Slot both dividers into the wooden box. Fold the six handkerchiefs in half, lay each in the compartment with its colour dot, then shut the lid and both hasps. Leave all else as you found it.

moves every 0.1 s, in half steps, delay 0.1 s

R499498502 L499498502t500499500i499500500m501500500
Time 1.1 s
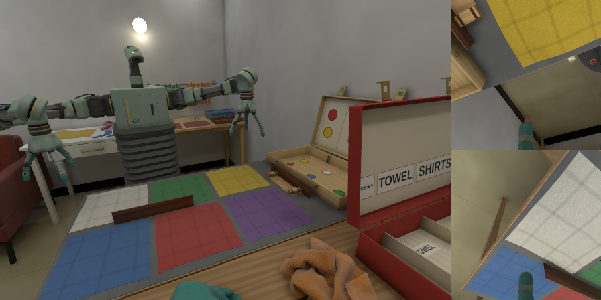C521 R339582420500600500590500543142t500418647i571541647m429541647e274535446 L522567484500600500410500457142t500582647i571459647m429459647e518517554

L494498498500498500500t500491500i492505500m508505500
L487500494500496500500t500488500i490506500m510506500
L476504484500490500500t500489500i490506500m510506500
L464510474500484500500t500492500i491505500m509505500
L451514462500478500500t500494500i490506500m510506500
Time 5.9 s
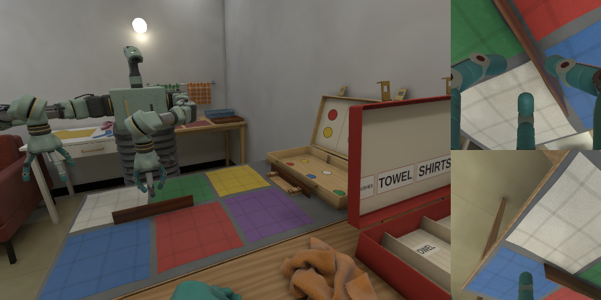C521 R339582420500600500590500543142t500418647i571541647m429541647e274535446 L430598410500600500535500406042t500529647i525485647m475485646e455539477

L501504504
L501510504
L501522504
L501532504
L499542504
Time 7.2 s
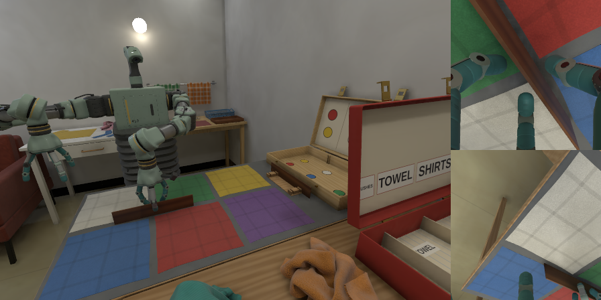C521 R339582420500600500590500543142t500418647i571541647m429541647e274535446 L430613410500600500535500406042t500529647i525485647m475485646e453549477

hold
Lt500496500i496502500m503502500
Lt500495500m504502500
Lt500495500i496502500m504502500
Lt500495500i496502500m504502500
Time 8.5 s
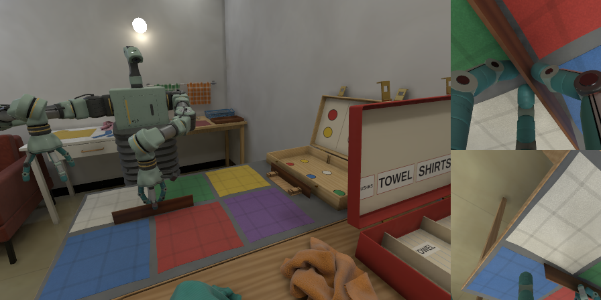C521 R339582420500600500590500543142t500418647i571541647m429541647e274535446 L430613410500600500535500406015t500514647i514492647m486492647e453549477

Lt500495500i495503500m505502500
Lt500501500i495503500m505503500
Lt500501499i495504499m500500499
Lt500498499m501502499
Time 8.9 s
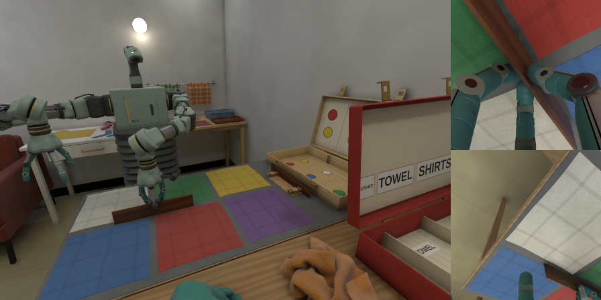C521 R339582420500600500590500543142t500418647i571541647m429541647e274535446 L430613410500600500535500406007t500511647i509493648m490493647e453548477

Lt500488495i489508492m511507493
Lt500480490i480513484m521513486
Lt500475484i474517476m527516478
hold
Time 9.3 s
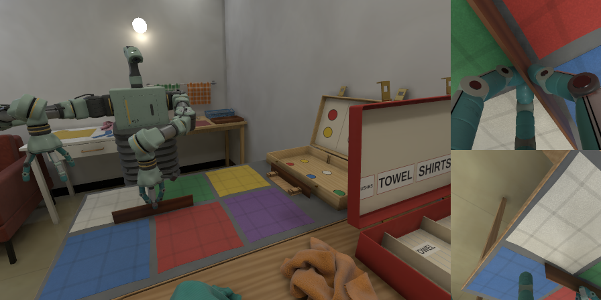C521 R339582420500600500590500543142t500418647i571541647m429541647e274535446 L430613410500600500535500406000t500510647i505495646m494495645e453549477

Lt500476485i475516478
Lm524515480
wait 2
L501490504
L501484504
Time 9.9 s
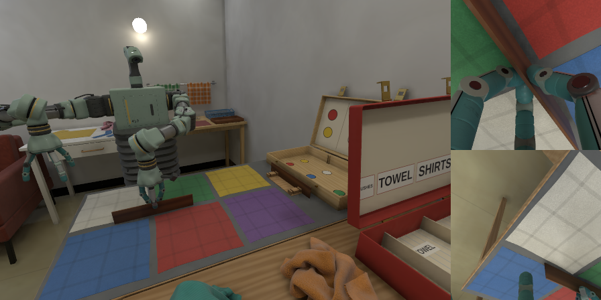C521 R339582420500600500590500543142t500418647i571541647m429541647e274535446 L430613410500600500535500406000t500509646i504495646m494495645e453548477

L501470504
L501460504
L501450504
L501444504
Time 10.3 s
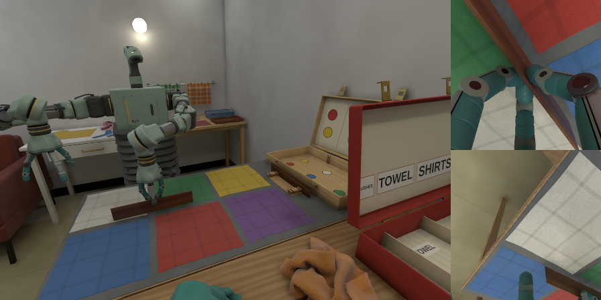C521 R339582420500600500590500543142t500418647i571541647m429541647e274535446 L430607410500600500535500406000t500509646i504495646m494495645e454545477

L502440507e499476498
L504438507e502474501
L508440515e513472504
L509442517
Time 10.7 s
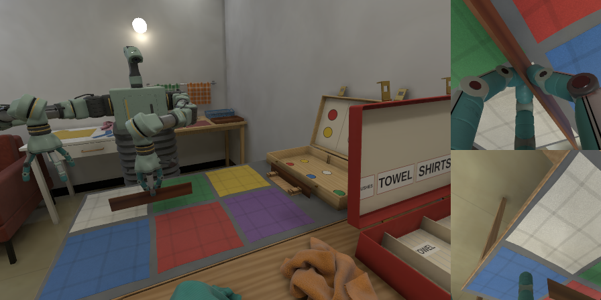C521 R339582420500600500590500543142t500418647i571541647m429541647e274535446 L430599411500600500535500406000t500509646i504495646m494495645e455542477

L511448520
L511454520
L509462517
L506474514
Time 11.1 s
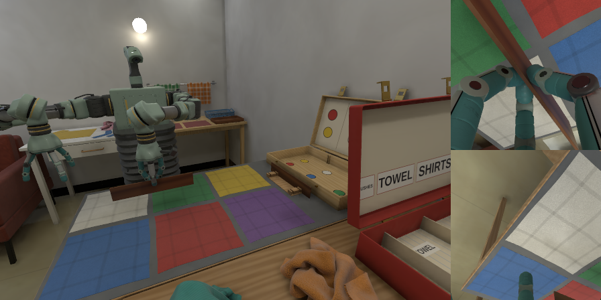C521 R339582420500600500590500543142t500418647i571541647m429541647e274535446 L432590413500600500535500406000t500509646i504495646m494495645e459536478

L503484509
hold
hold
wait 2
L501496504 B501505499
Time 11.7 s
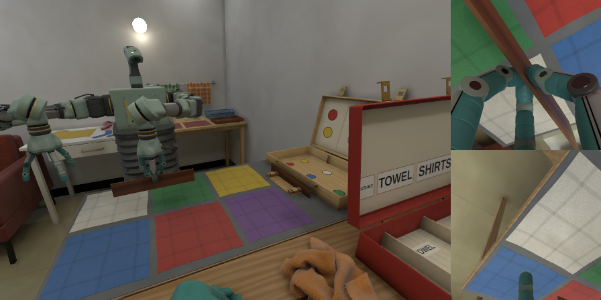C521 R339583420500600500590500543142t500418647i571541647m429541647e274535446 L433588414500600500535500406000t500509646i504495646m494495645e461534479

B503514498
B505524497
B507534496
B509544495
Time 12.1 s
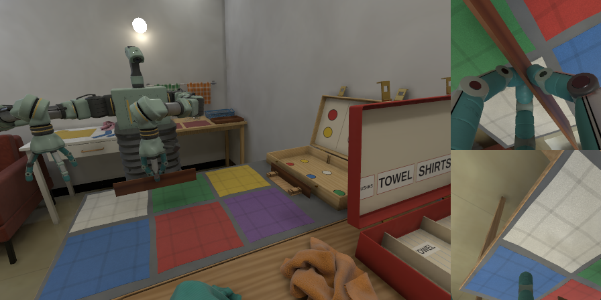C521 R344583422500600500591499542142t500418647i571541647m429541647e283535448 L438587416501600500534500406000t500509646i504495646m494495645e470534481

B511552493
B512558492
B513564491
B514568491
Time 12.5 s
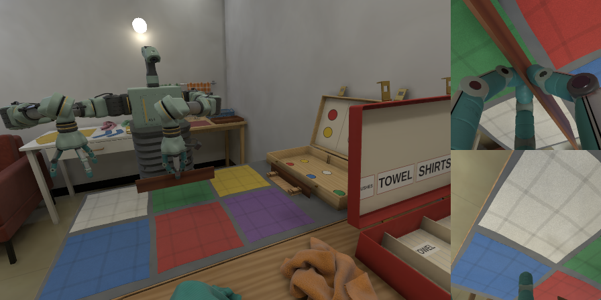C521 R361582427500600500591500541142t500418647i571541647m429541647e297535454 L455588419500600500533500405000t500509646i504495646m494495645e485534483

B515571491
B515572491
B515571491
B515569491
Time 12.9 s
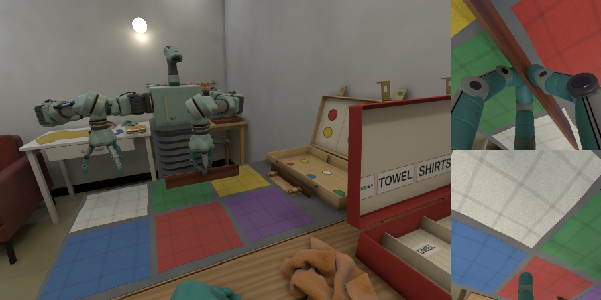C521 R386582434500600500592500539142t500418647i571541647m429541647e323535463 L479588424500600500530500405000t500509646i504495646m494495645e511534487

B514565492
B512560492
B511553493
B509546494
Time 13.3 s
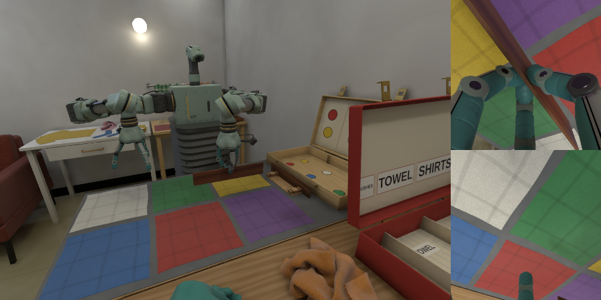C521 R410582440500600500593500536142t500418647i571541647m429541647e347535471 L503588428500600500528500404000t500509646i504495646m494495645e536534490

B508537495
B506527497
B504517498
hold
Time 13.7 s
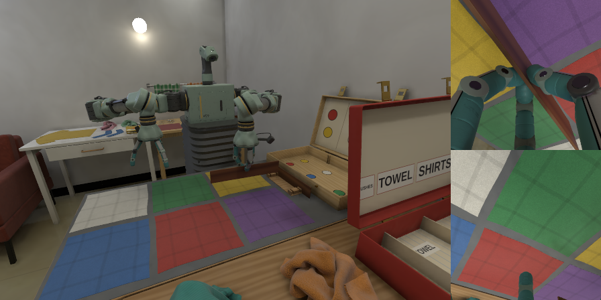C521 R424582444500600500594500535142t500418647i571541647m429541647e362535475 L517588430500600500526500404000t500509646i504495646m494495645e551534491

hold
hold
hold
hold
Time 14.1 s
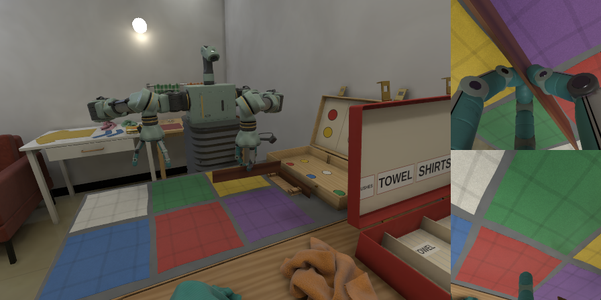C521 R425583444500600500594500535142t500418647i571541647m429541647e363535476 L518587430501600500526500403000t500509646i504495646m494495645e552534492

hold
hold
hold
hold
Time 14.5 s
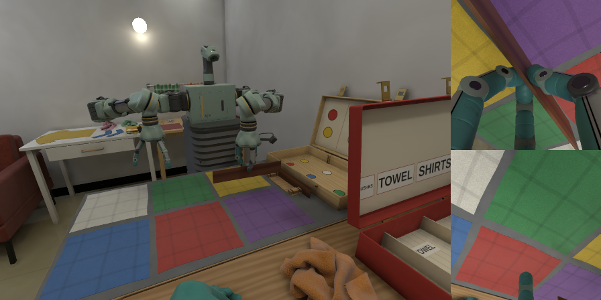C521 R426582444500600500594500535142t500418647i571541647m429541647e364535475 L519588430500600500526500404000t500509646i504495646m494495645e553534492

L508496507
L522498509
L543498515
L557498520500498500500
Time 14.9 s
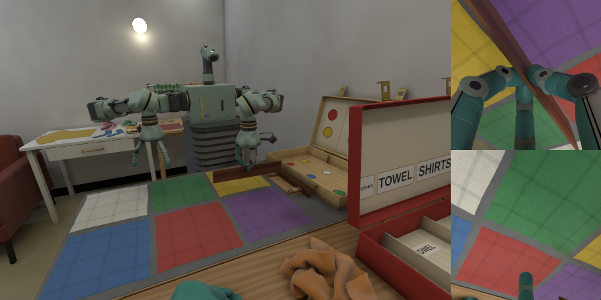C521 R425583444500600500594500535142t500418647i571541647m429541647e363535475 L520588430500600500526500403000t500509646i504495646m494495645e555534492

L572498524
L580496525498498499500
L588496527498498499500
L588498527
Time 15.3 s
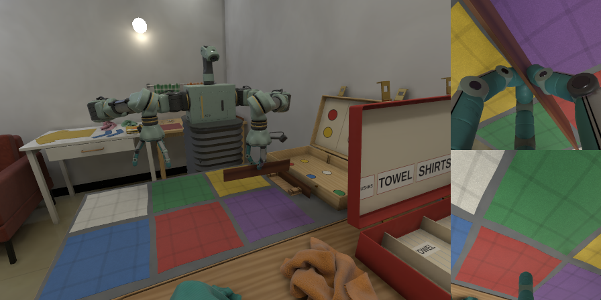C521 R425582444500600500594500535142t500418647i571541647m429541647e363535475 L532588434501600500527500404000t500509646i504495646m494495645e567534497

L587498529500496500500
L585498528
L585498528
L585498528498498499500
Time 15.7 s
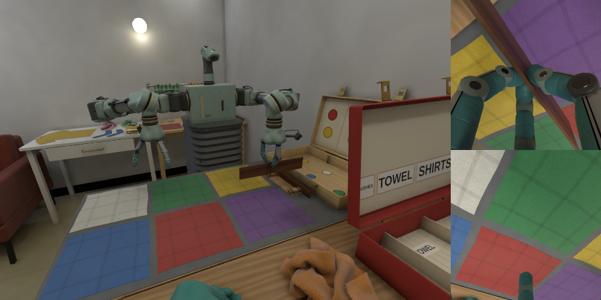C521 R425582444500600500594500535142t500418647i571541647m429541647e363535475 L545588437501600499529499404000t500509646i504495646m494495645e575534502

L585500528
L584498528498498499500e546508535
L584500528500498500500
L584500528
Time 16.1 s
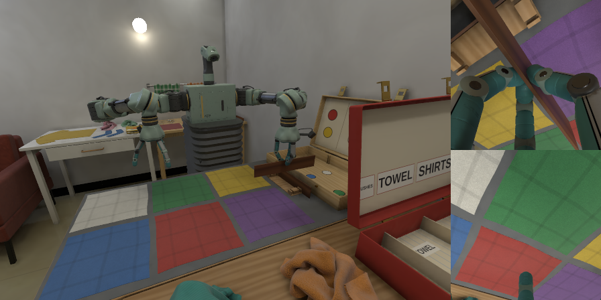C521 R425582444500600500594500535142t500418647i571541647m429541647e363535475 L560588442501600498530498404000t500509646i504495646m494495645e585534508

L584500528500498500500
L582500527498498499500
L582500527
L582500527498496499500
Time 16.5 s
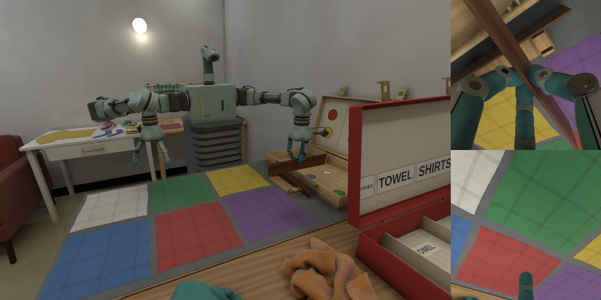C521 R425582444500600500594500535142t500418647i571541647m429541647e363535476 L574588446501600498531498405000t500509646i504495646m494495645e592534515

L582500527
L580500527
L580502527498498499500
L580502527
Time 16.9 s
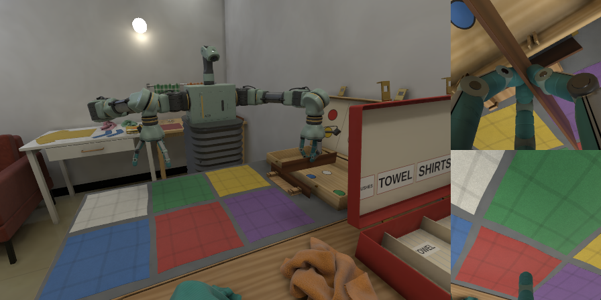C521 R425582444500600500594500535142t500418647i571541647m429541647e363535476 L588589450501600498532498405000t500509646i504495646m494495645e598534521

L580502527498498499500
L578504526499498498500
L578508526
L576514525
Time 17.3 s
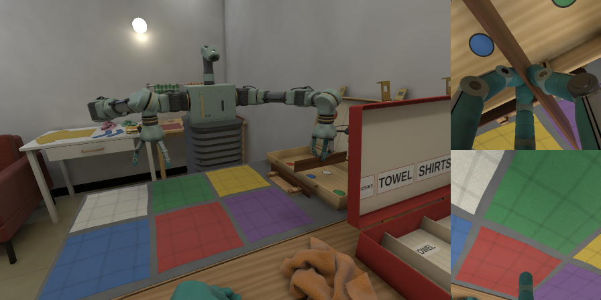C521 R426582444500600500594500535142t500418647i571541647m429541647e363535476 L602590454501600497533497406000t500509646i504495646m494495645e602534526

L570520526
L562524523
L547522519
L532514512
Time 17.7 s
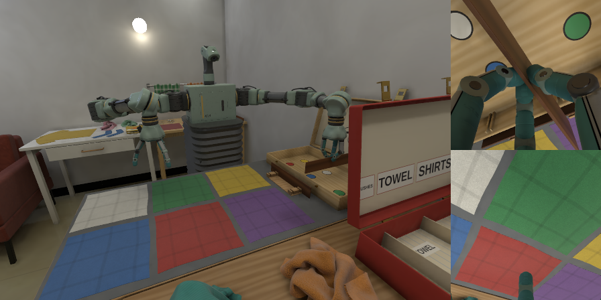C521 R426582444500600500594500535142t500418647i571541647m429541647e363535476 L615593457502600497534496406000t500509646i504495646m494495645e605536530

L515506507
hold
hold
hold
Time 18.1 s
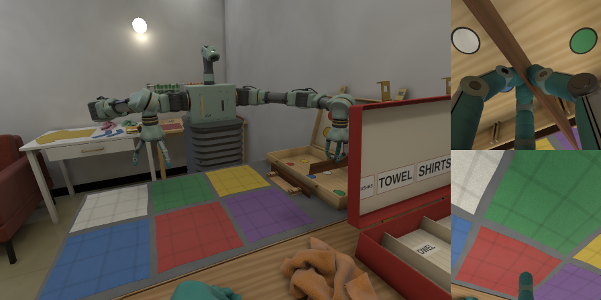C521 R426582444500600500594500535142t500418647i571541647m429541647e363535476 L619596459502600497534496406000t500509646i504495646m494495645e605537531

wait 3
L498498501
hold
hold
L499500502
L499502502499500502500
L499508502
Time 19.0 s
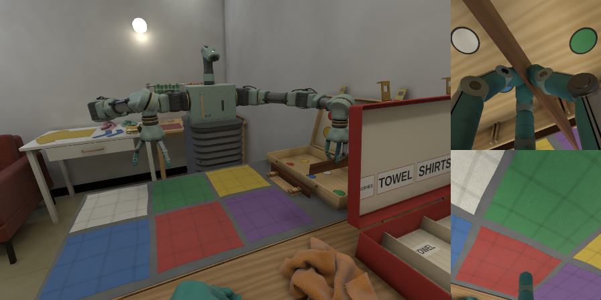C521 R426582444500600500594500535142t500418647i571541647m429541647e363535476 L619596459502600497534496406000t500509646i504495646m494495645e605537531

L499512502
L499516502
L499518502
L499518502
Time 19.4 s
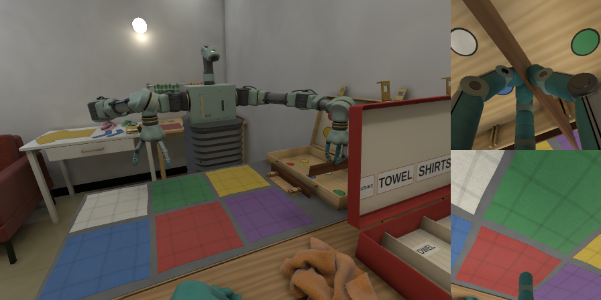C521 R426582444500600500594500535142t500418647i571541647m429541647e363535476 L619598458501600497534496406000t500509646i504495646m494495645e605538530

L499520504
L499520504
L499522504
L499520502
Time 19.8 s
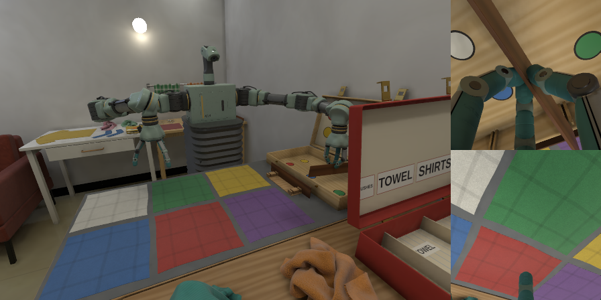C521 R426582444500600500594500535142t500418647i571541647m429541647e363535476 L619602459501600497534496406000t500509646i504495646m494495645e605540530

L499522502
L499522502
L499522502
L499526504
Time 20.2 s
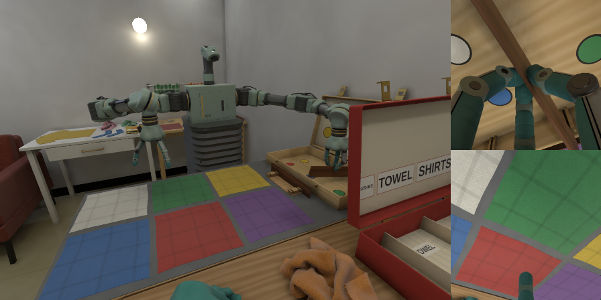C521 R425582444500600500594500535142t500418647i571541647m429541647e363535475 L619605458501600496534496406000t500509646i504495646m495495645e604542530

L499534504
L499538504
L499536502
L501530504
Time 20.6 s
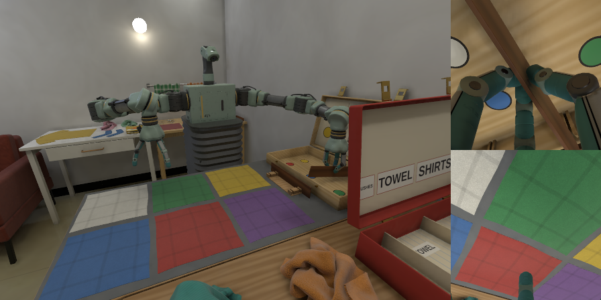C521 R425583444500600500594500535142t500418647i571541647m429541647e364535475 L618609458501600496534496406000t500508646i504495645m495495645e604544530

L501524504
hold
L501522504
L501520504
